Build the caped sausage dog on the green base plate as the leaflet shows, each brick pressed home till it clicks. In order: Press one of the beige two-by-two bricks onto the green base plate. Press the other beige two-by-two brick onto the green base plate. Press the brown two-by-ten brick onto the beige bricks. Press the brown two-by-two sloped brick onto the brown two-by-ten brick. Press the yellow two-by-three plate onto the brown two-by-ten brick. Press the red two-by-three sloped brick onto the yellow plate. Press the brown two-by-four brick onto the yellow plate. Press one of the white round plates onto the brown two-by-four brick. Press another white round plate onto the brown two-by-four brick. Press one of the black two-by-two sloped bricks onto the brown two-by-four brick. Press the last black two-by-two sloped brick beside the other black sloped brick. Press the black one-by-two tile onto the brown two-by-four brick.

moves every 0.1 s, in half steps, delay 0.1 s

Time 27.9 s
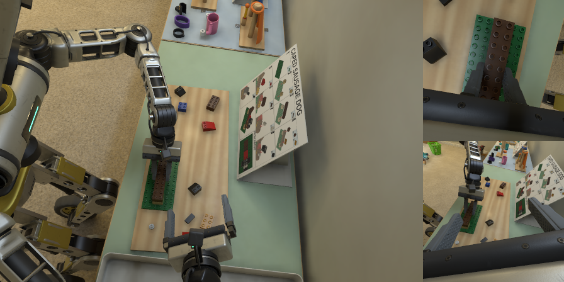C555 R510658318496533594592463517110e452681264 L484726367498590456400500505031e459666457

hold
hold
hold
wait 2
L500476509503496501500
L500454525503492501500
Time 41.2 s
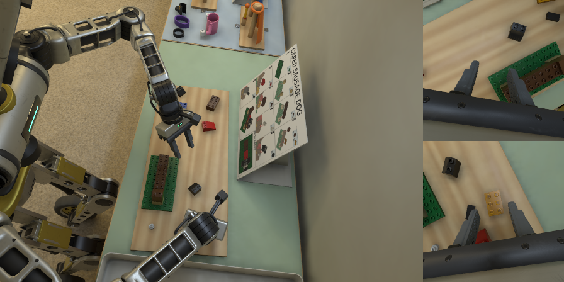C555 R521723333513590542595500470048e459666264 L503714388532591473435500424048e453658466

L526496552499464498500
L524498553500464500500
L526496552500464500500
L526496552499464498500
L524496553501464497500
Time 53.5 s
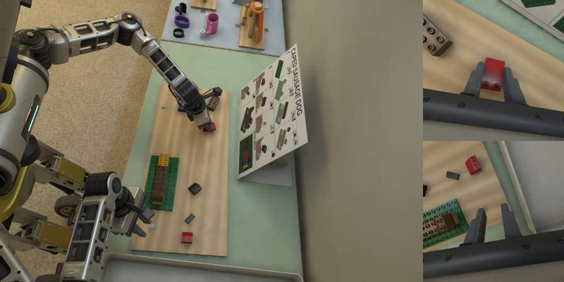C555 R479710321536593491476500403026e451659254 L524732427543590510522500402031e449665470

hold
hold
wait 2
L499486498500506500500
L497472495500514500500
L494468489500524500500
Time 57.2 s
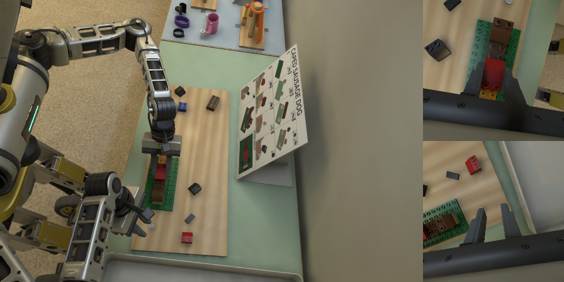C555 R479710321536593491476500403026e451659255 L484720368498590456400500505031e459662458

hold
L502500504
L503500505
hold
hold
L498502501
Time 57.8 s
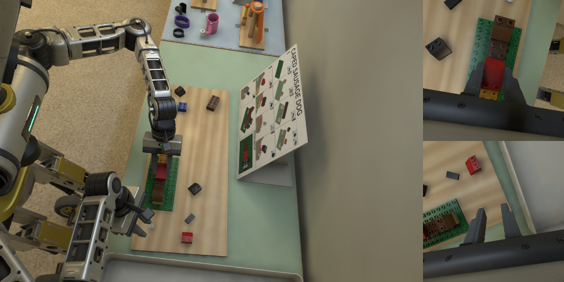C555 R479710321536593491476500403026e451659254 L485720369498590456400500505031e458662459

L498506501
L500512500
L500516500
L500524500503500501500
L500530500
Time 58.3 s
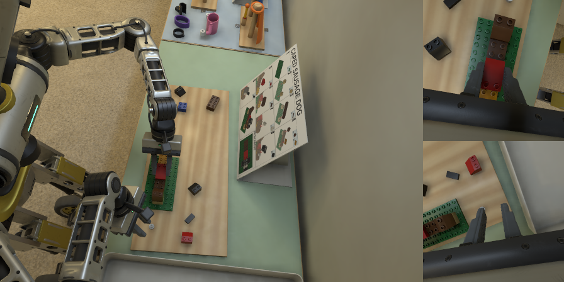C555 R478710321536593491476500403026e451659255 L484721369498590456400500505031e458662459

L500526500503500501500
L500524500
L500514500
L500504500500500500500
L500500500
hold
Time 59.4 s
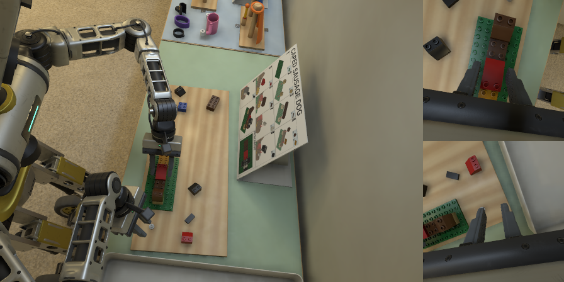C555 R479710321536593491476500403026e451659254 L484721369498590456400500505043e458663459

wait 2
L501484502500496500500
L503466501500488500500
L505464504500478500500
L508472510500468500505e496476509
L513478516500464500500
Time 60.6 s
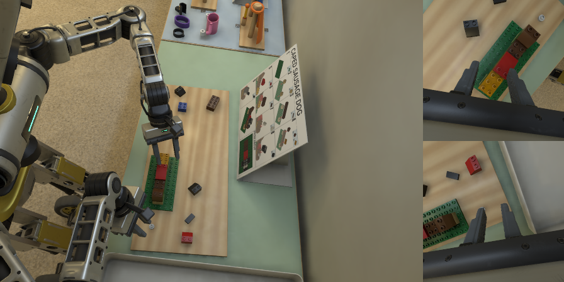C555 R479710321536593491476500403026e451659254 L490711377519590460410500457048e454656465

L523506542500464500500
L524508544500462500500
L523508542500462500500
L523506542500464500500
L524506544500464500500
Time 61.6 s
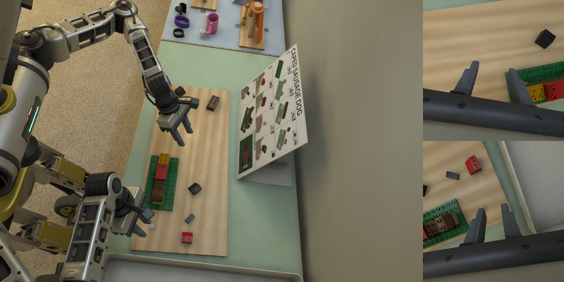C555 R479710321536593491476500403026e451659254 L503715401541589482460500408048e447657473

L522506545500464500500
L521506543500462500500
L521506543500462500500
L521506543502462499500
L519506544502462499500
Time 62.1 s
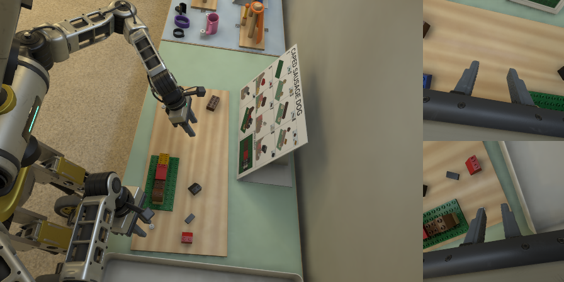C555 R479710321536593491476500403026e451659254 L509717413545589498495500400048e446658474

L519506544500464500500e504496495
L519508544500464500500
L519508542500462500500
L519508542500462500500
L519504544500464500500
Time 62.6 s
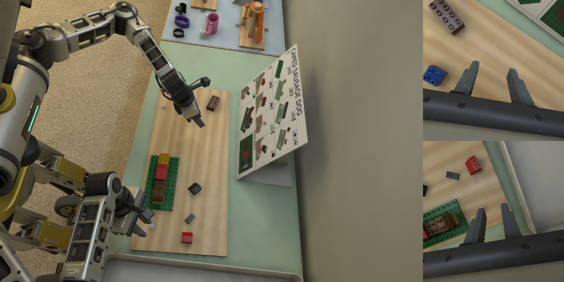C555 R479710321536593491476500403026e451659254 L514719425542589514531500405048e446659474

L518506545502464499500
L517506543502462499500
L519506542500462500500
L519506542500462500500
L517506543500464500500
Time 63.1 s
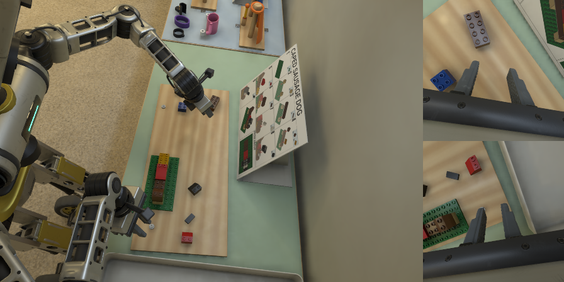C555 R479710321536593491476500403026e451659254 L520720437535589528563500422048e448660471

L516506541500464500500
L516506541502462499500
L515506540502464499500
L514504534500472500500
L512504526500478500500
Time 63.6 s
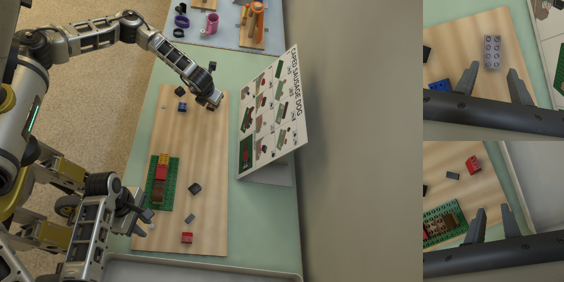C555 R479710321536593491476500403026e451659254 L524722449523589539586500448048e452661468

L508504519502482499500
L505502513500488500500
L504500511500490500500
L504502511500490500500
L502502508500494500500
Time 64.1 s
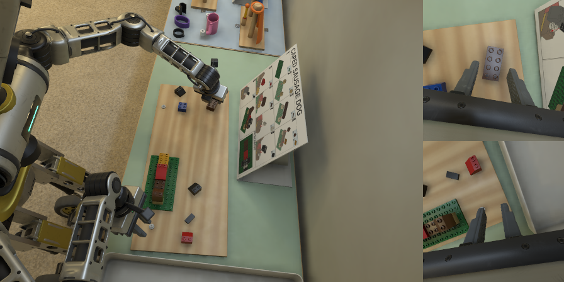C555 R479710321536593491476500403026e451659254 L526723453518589542592500461048e454662465

hold
L500500500
hold
L500502500
L503514505
L505526513
L507534517
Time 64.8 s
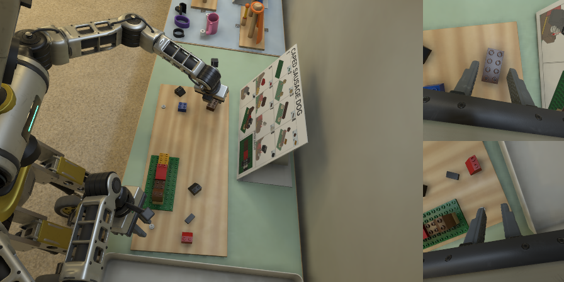C555 R479710321536593491476500403026e451659254 L526724454517589542593500463048e454663465

L506532515
L504526511
L505518509
hold
L501504502
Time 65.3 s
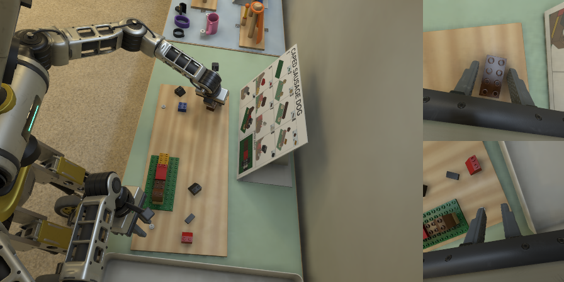C555 R479710321536593491476500403026e451659254 L528732458517589542593500462048e454666463

hold
L500500500500500500460
L500500500500500500460
L500500500500500500464
hold
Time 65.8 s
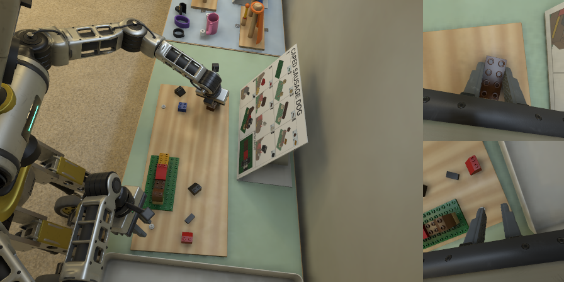C555 R479710321536593491476500403026e451659254 L528732458517589542593500462031e454666463

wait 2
L499492498500508500500
L498482496500516500500e491484516
L498480492500526500500e488482520
L496484484500534500500e485488522
L490486474500536500500e479490525
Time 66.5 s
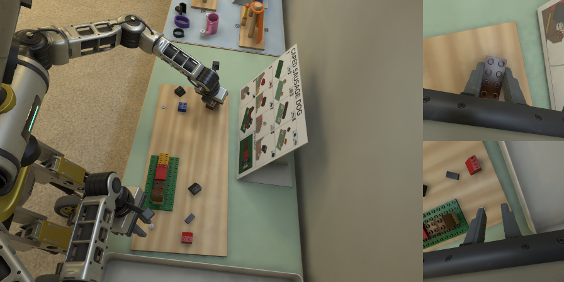C555 R479710321536593491476500403026e451659254 L528729457522589540588500452031e453664466

L485486465499536498500e479490525
L482486459500536500500
L479490457500538500500
L479492457498538501500
L481492460498536501500
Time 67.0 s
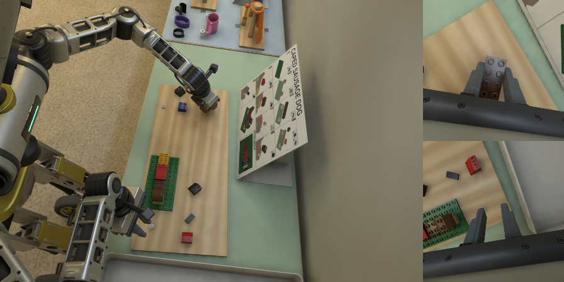C555 R479710321536593491476500403026e451659254 L523726447535589530565500424031e447661472

L483492461500536500500
L482494462500538500500
L482494462500538500500
L482494462500536500500
L481494460500536500500
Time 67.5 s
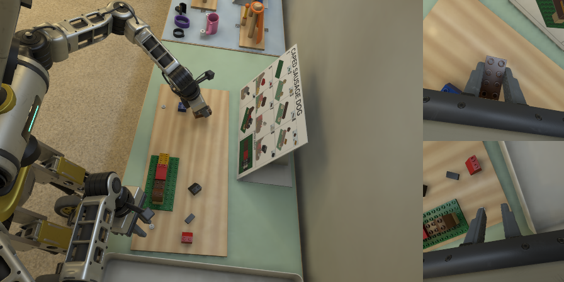C555 R479710321536593491476500403026e451659254 L518724437543589515534500406031e443660476

L481492460500538500500
L481492460500538500500
L481492460498536501500e494490506
L480494463498536501500e494488506
L479494461500538500500
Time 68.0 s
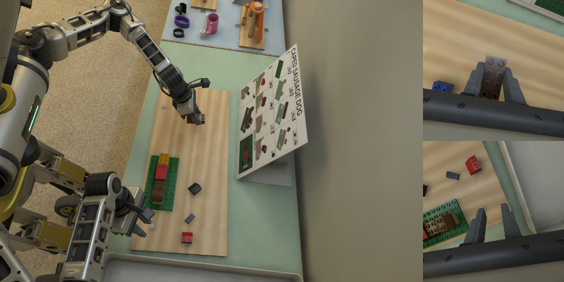C555 R479710321536593491476500403026e451659254 L513722426546589500499500400031e440659479

L479494461500538500500
L479492461500538500500
L479492461500538500500
L479492461500536500500
L477492462498536501500
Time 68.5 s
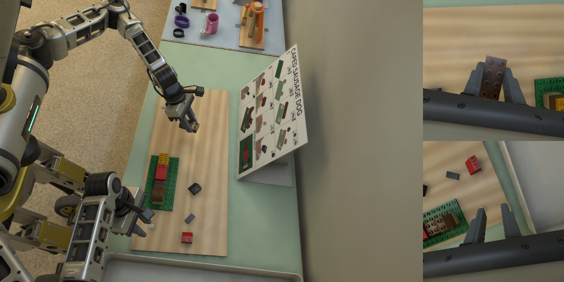C555 R479710321536593491476500403026e451659254 L507720415542589484463500407031e439658479

L476494461498538501500
L477494462500538500500
L477494462500536500500
L476492461500536500500
L476492461500538500500
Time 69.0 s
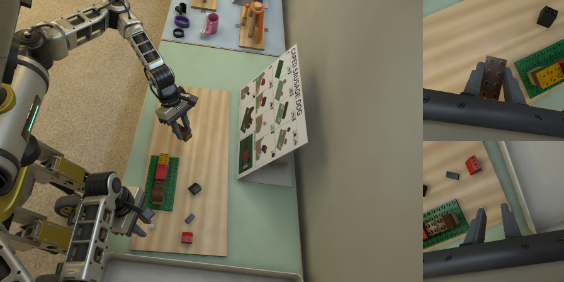C555 R479710321536593491476500403026e451659254 L500718404534589470433500425031e440657479

L475494463500538500500e513492491
L475494463500538500500
L476492461500538500500
L473492460501536502500
L473494460500536500500
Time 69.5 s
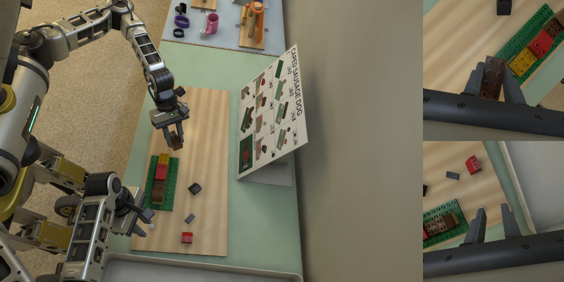C555 R479710321536593491476500403026e451659255 L494716394521589460411500454031e444656476

L473496460498538501500
L474500464498538501500
L480504472500536500500
L485506481500534500500
L489508488500530500500
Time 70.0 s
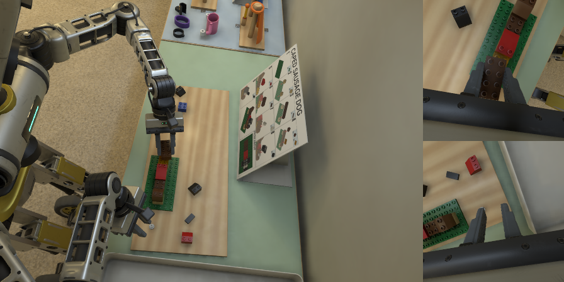C555 R479710321536593491476500403026e451659255 L487715384506589455401500488031e449658471

L494512494500520500500
L499514498500510500500
L500510500
hold
hold
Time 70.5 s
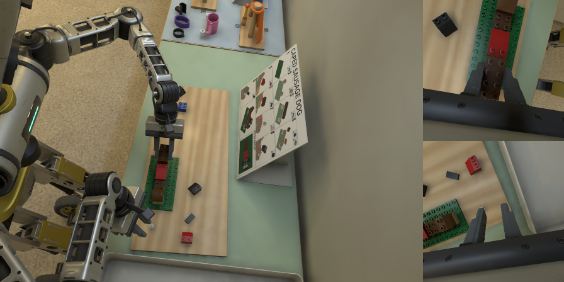C555 R479710321536593491476500403026e451659254 L485718382498589454400500505031e451660469

L499500498
L500500496
hold
hold
L500504500
L500506500
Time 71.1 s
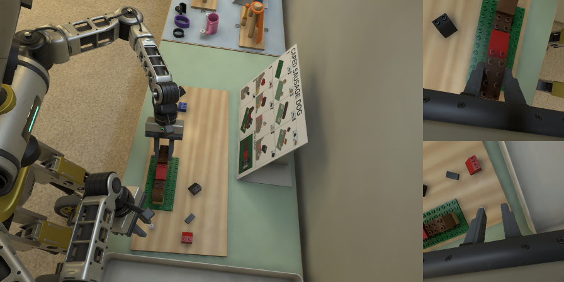C555 R479710321536593491476500403026e451659254 L485718381498589454400500505031e451660469

L500510500
L500518500503500501500
L500524500
L500530500503500501500
L500528500
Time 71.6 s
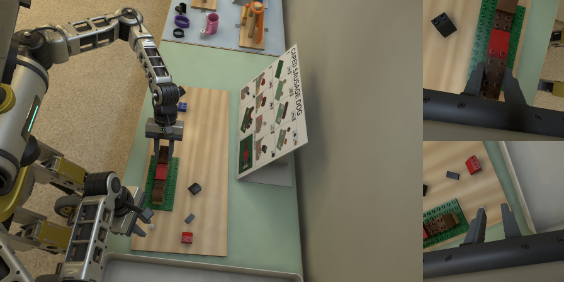C555 R478710321536593491476500403026e451659255 L485719381498589455400500505031e451660468

L500526500
L500514500
L500504500500500500500e502492499
L500502500e500496500
hold
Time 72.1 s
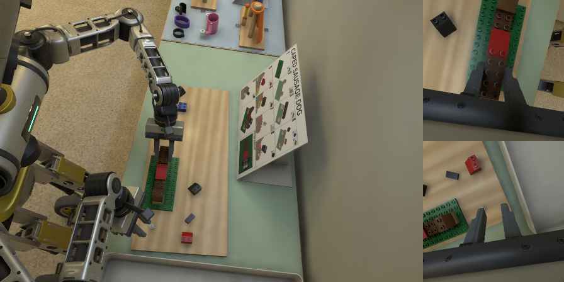C555 R479710321536593491476500403026e451659254 L485719381498589455400500505031e452660468

hold
hold
L500502500500500500512
hold
hold
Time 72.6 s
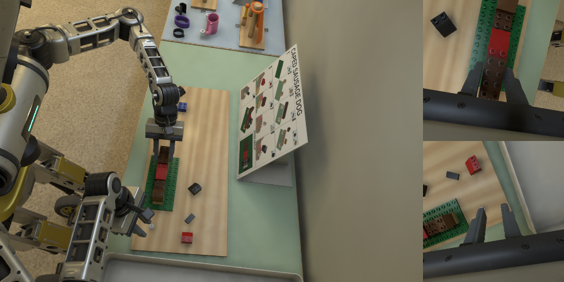C555 R479710321536593491476500403026e451659254 L485720381498589455400500505043e451660468

hold
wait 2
R500514512 L500482500500496500500
R499528523 L501464502500490500500
R499536532 L502460508500478500500
R500540537 L500468516501470502483
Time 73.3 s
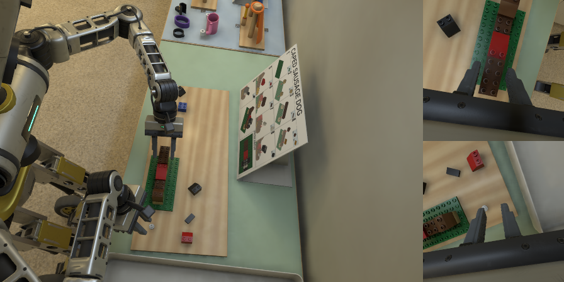C555 R479714325536593491476500403026e453661257 L485715382501589455400500499043e451658469

R499536532 L499474523503466501500
R500528525 L498480533503464501500
R499516514 L496486543500462500500
L496494550500462500500
L495498553503464501500e460490531
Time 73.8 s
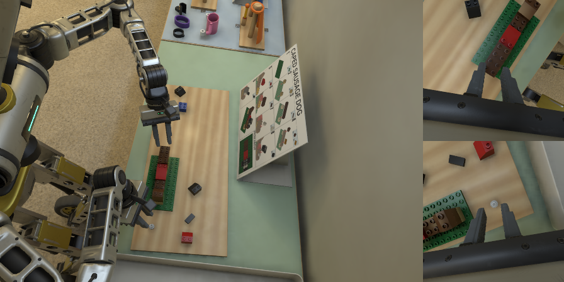C555 R478721331536593491476500403026e458667264 L485709391515590458406500465026e444654476

L493502554503464501500e457490530
L494502556501464502500
L494502556501464502500
L494502556501464502500
L492502557503464501500
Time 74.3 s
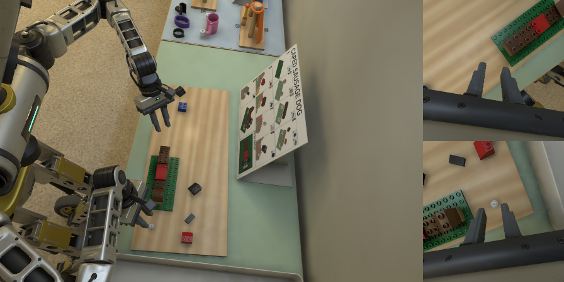C555 R478721331536593491476500403026e458667264 L483709406528590467424500435026e432653484

L492502557503464501500
L491502555501464502500
L491502555501462502500
L492502557501462502500
L492502557501464502500
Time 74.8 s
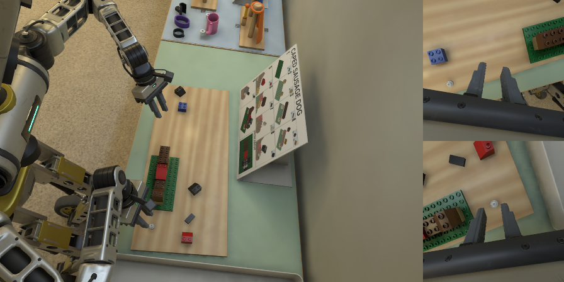C555 R478721331536593491476500403026e458667264 L481709422536591480452500412026e419653490

L492502557501464502500
L492502557501464502500
L492502557501464502500
L491502555501464502500
L491502550501466502500
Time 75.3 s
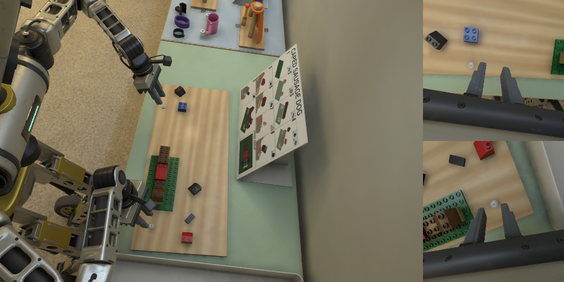C555 R478721331536593491476500403026e458667264 L479710437539592494485500401026e408653492

L493500542501474502500
L495500532500480500500
L495502523500484500500
L496502518500488500500
L499500510
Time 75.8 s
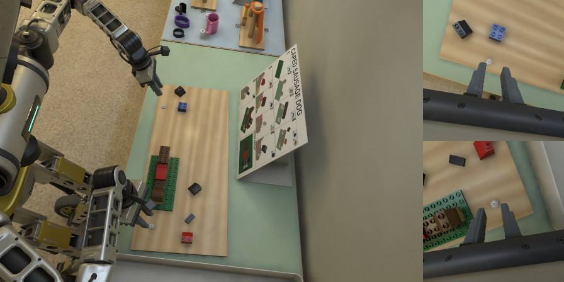C555 R478721331536593491476500403026e458667264 L477710447539592502506500400026e402652493

hold
hold
R506514499
R512528498
R514534497e498508501
